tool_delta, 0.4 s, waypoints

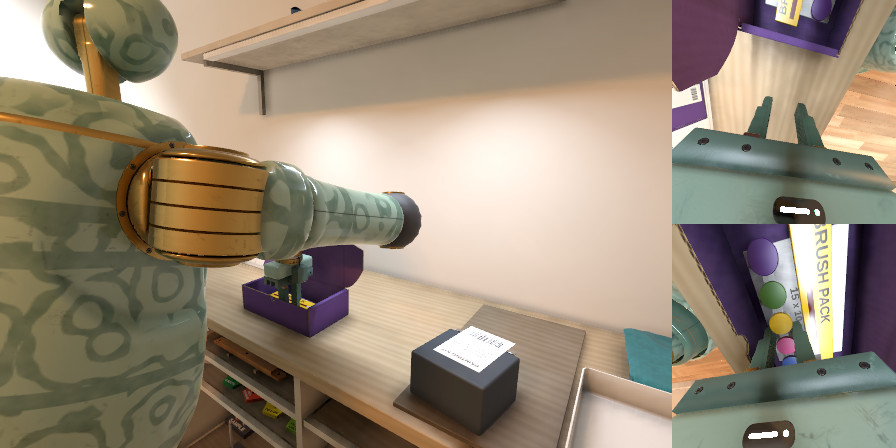R -112 368 762, -1 100 0, 63 1 77, 24. L -255 279 911, 0 100 -1, -63 0 -78, 32. Base. Camera 394, 0 21 98, 100 1 0

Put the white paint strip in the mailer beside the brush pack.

R500500500500500500515 L500500500 B500500500
